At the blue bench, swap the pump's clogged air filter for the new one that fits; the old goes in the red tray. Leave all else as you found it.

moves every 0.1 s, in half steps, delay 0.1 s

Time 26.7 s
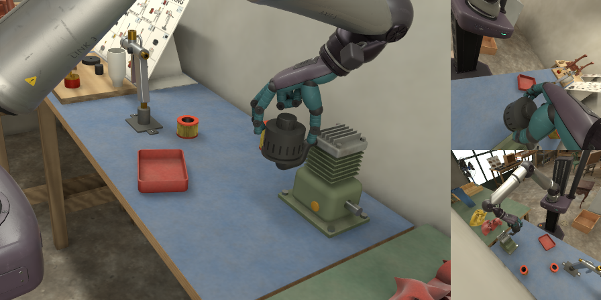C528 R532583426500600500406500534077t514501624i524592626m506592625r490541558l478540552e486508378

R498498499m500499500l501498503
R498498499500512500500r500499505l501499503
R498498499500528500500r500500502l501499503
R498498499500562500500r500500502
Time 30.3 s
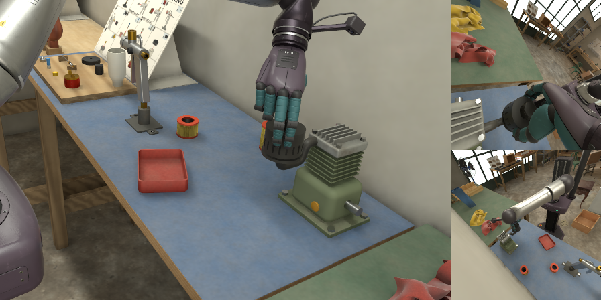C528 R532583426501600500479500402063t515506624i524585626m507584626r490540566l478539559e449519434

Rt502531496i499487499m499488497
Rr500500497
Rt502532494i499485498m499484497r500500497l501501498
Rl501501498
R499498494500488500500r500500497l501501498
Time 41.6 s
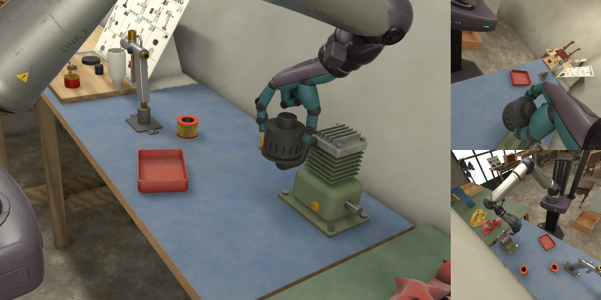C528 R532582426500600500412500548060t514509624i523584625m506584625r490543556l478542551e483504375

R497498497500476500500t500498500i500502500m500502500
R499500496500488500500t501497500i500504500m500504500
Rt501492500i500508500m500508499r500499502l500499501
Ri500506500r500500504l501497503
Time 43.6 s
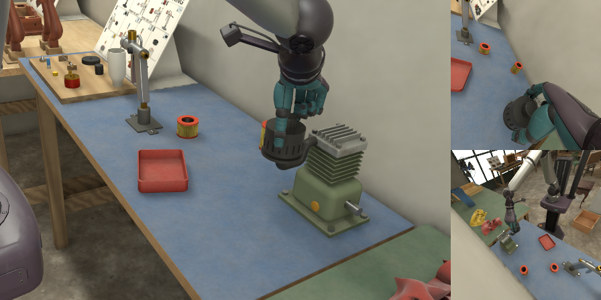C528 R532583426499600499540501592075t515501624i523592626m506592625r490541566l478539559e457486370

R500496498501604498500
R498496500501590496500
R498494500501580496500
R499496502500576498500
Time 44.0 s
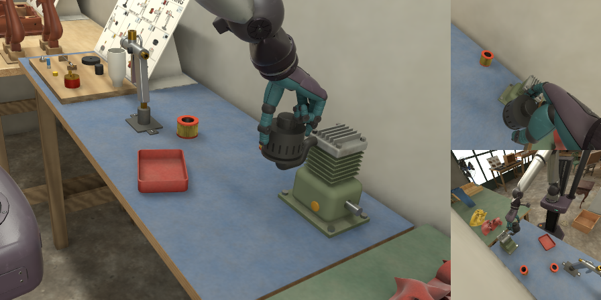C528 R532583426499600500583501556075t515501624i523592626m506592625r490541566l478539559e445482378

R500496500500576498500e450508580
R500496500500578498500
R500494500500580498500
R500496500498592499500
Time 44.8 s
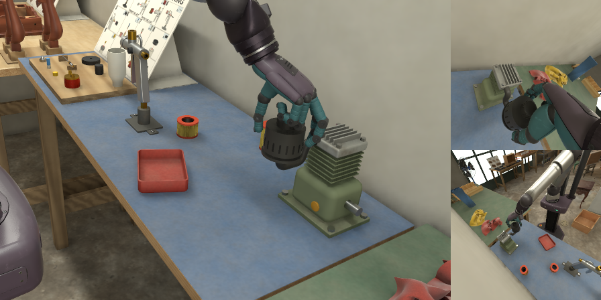C528 R532583426499600501591501459075t515501624i523592626m506592625r490541566l478539559e430490409

R498496500498642499500
R498500500498642500500
R498500499499642502500
R498502499499626502500
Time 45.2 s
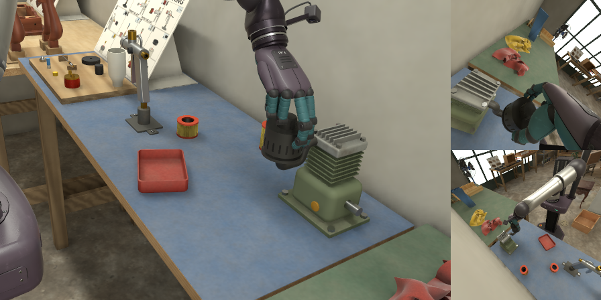C528 R532582426501600501537500407075t515501624i523592626m506592625r490541566l478539559e434506428

R498502499499600504500t500501500m500499500
R496502499499568504500t500512500i500489500m500488500
R498500499501540504500
R498500499500522502500t500510500i500490500m500494500
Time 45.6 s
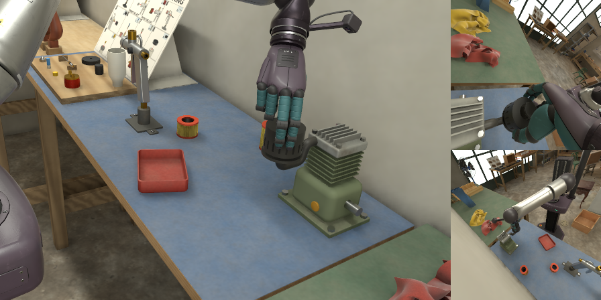C528 R532582426501600500484500401065t515506625i523586626m506586626r490541566l478539559e447517433

Rt500501500i500501500
Rt501512500i499496500m500494499r500500499l501500499
Rt502524497i499490499m500487497r500500497l501500497
Rt502532495i499485498m500484496
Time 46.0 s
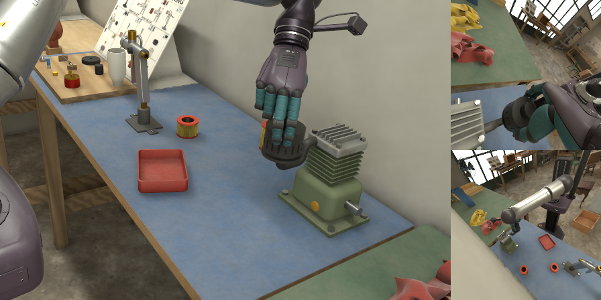C528 R532582426500600500478500403062t515507625i524585626m506584626r490541565l479539559e450519433

Rr500500497
R499498496t502532494i499484498m500483496r500500497l501501498
Rl501501498
Rr500500497l500501498
R500498494
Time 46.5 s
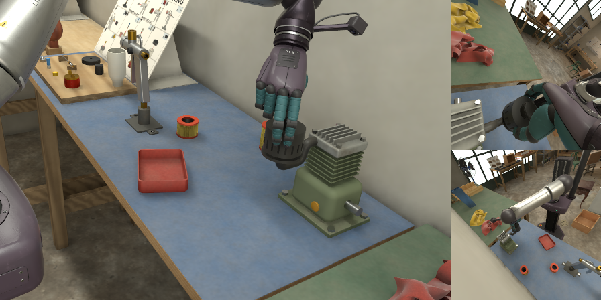C528 R532582426500600500478500403060t516509624i524583625m506583625r490540561l479540555e450519433

Rt501531495i498485499r500501497l500500498
Rt501530495i498486499m500485497
R500498494t501529496i498487499r500501498l500501498
Rt501528496i499488499m500486497r500501498
Rt501527496
Rm500487498r499501499l500501499
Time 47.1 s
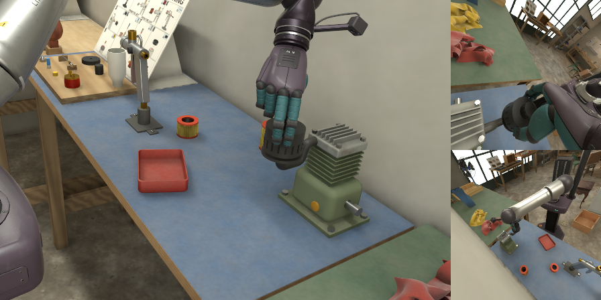C528 R532582426500600500478500403060t515508624i524583625m506583625r490542557l478541552e450519433

R500498494500496500500
R500498494500482500500
R501498496500460500500
R500498494500424500500
R499498496500392500500
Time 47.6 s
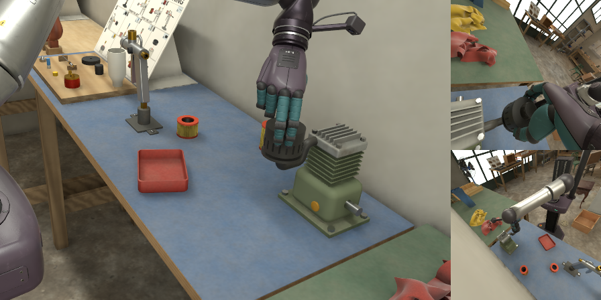C528 R532582426500600500485500401060t515507624i524583625m506583625r490542556l478542551e448517433

R499496496500370500500
R499498496500360498500
R499498496500358498500
R499498496500356498500
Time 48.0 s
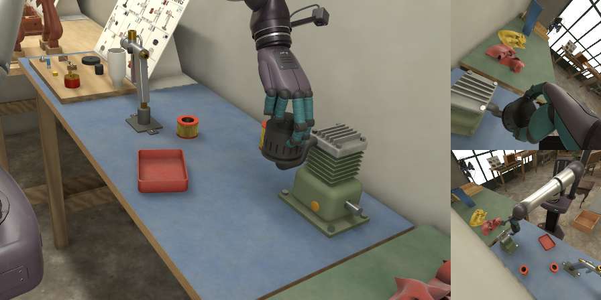C528 R532582426499600500545501411060t515507624i524583625m506582625r490542556l478542551e434506428

R499498494500356498500
R497500497500360500500
R497500497500374500500
R497500497501392498500
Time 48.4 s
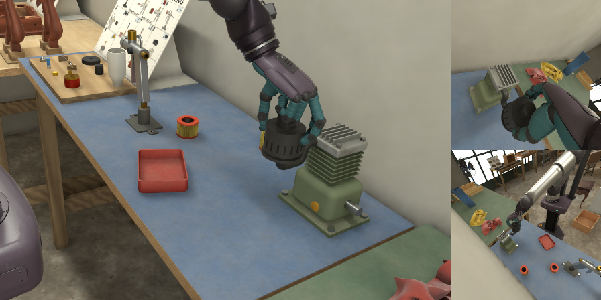C528 R532582426499600500595501468060t517507624i524583625m507582625r490542556l478542551e430490410

R495498495501406498500
R497498495501416498500e546474396
R497498495500420500500
R497498495500424500500
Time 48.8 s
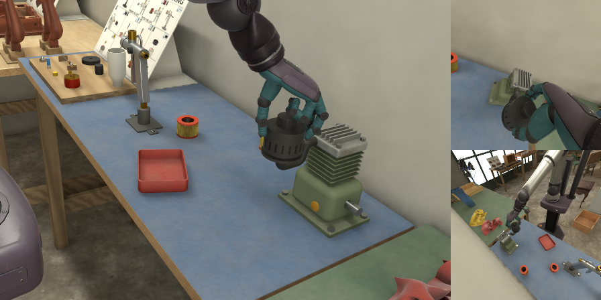C528 R532582426500600500597500523060t517509624i524584625m507583625r490542556l478542551e437483390

R497498495502426500500
R497500495502420501500t498526496i498486499m499485497r500501500
R497498495502410501500
R499498494502398501500e570518443
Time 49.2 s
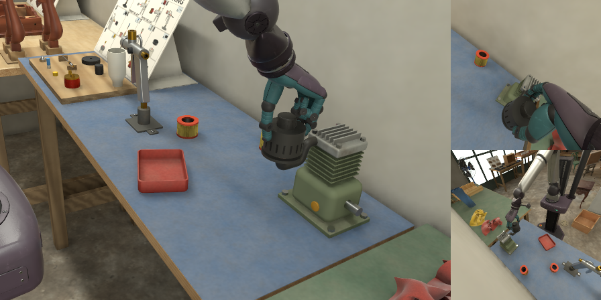C528 R532582426500600499580500560060t517510624i524585625m506584626r490542556l478542551e444482377

R499498494502384501500
R499498496502370501500
R499498496502362501500t498526496i499484498m501483496
R499498494502358501500
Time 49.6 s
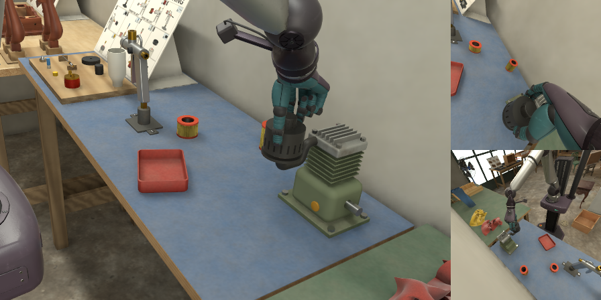C528 R532582426500600499533501594060t516510624i523585625m505585626r490543556l478542551e456485369

R499498494502356501500
R499498494500356502500
R500498494500356502500t502526496i499486499m500484497
R500498494500360502500
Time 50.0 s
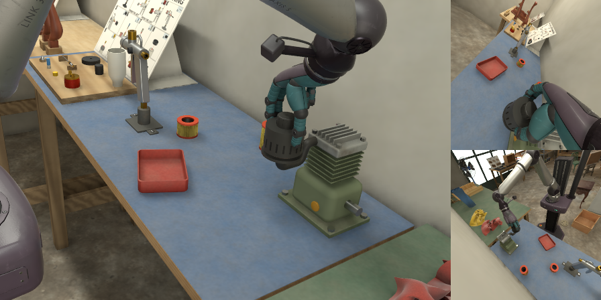C528 R532582426501600500458500591060t513509624i524584625m507584625r490543556l478542551e474495367

R500494494500384502500
R500488494499412502500
R499488496498448500500t504526497i498487499
hold
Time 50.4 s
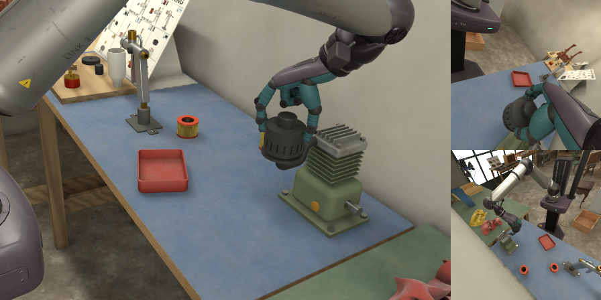C528 R532582426500600501411500545060t513509624i525584625m507584625r490543556l478542551e485507373

hold
R499496496
Rt505528496i498486499m499484497
Rt505529496i498485499m499483497
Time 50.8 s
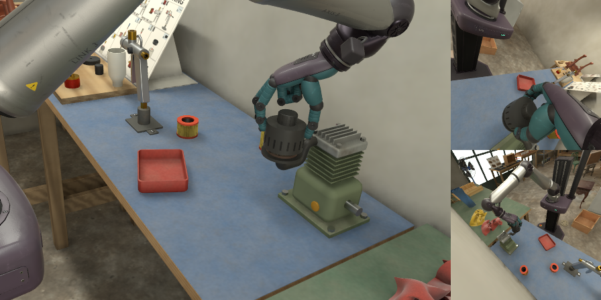C528 R532581426500600500406500534060t513509624i524584625m507584625r490543556l478542551e486508375

R499494496500502500500t505531495m499482496
R499474496500510500500i499484499m500482496
R499448496500522500500
R499426496500532500500
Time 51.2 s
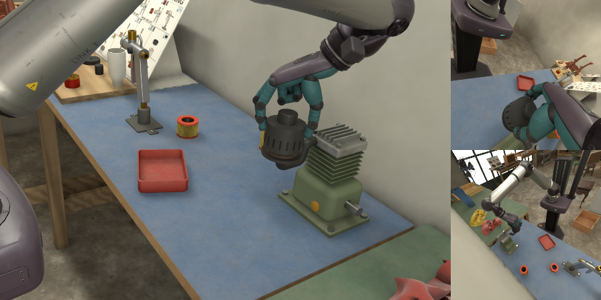C528 R532580426500600500406500535060t515509624i523584625m505584626r490543556l478542551e486508375

R497414495500538500500
R485416481500540502500
R470422460500542500500
R446444431500542500500
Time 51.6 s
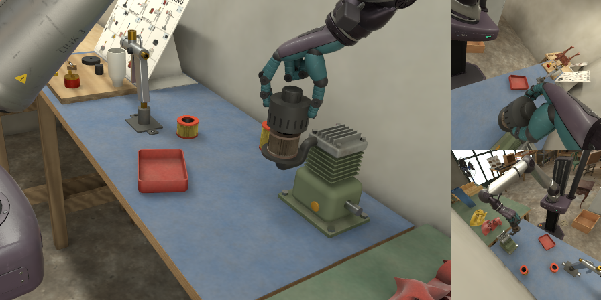C528 R532568425500600500414500552060t517509625i524584626m506583625r490543556l478542551e481502372

R428472409500540500500
R422510400500542500500t500531494m500484496
R425546403502544500500
R442582424500544500500
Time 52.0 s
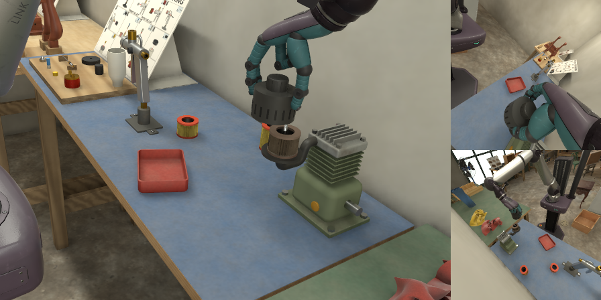C528 R522562413500600500428500570060t517509625i524584626m506583625r490543556l478542551e466490363

R457612445500544502500
R470630464500544502500t501530495i499486498
R479640472500544500500t501528496m501485497e511506493
R482642478500542500500t501527496i499487499
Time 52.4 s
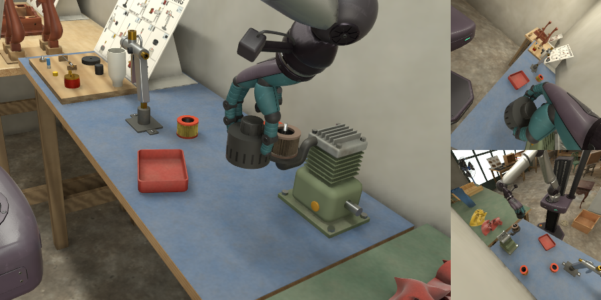C528 R515578403500600500447500585060t516509624i524584626m506583625r490543556l478542551e458486359

R485642481500540498500m500486497
R488642486500536498500t500526497i498488499m500487497
R491640490500534498500t500525497
R495622495500528500500
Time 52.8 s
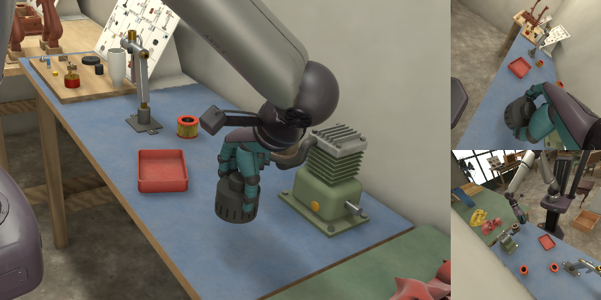C528 R513600400500600500467500595060t516508624i524584625m506583625r490543556l478542551e463489357

R495596497500522500500t501526497i499488499
R498558499t502528496i499487499m500486497
R498528499t502530496m500485497
Rt502531495i498486499
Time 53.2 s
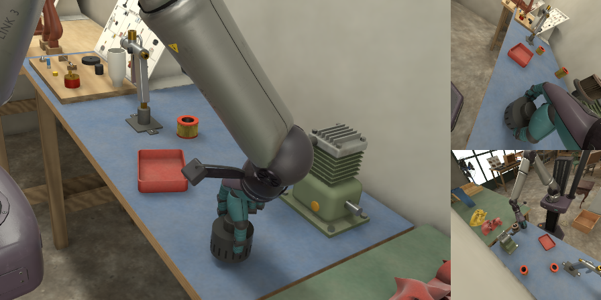C528 R512618399499600500480500598060t515508624i524583625m506583625r490543556l478542551e473495355

hold
R498500500
hold
hold
R498504499
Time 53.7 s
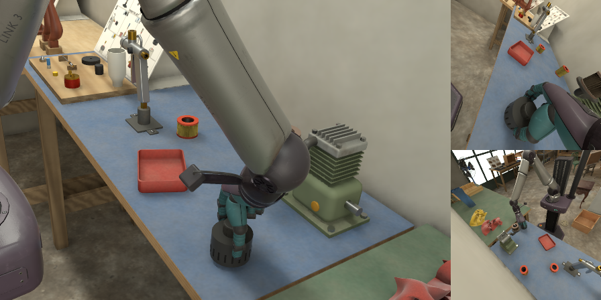C528 R512619399500600500481500598060t515508624i523583626m506583625r490543556l478542551e473496354

R498508499
R498512499
R498514500
R498514500
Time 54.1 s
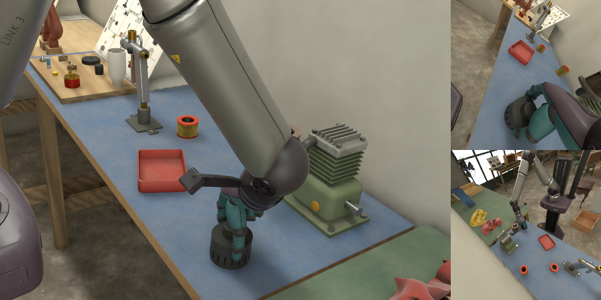C528 R512620399500600500481500598060t515508624i523583626m506583625r490543556l478542551e474497354

R498514499
R498498499
hold
hold
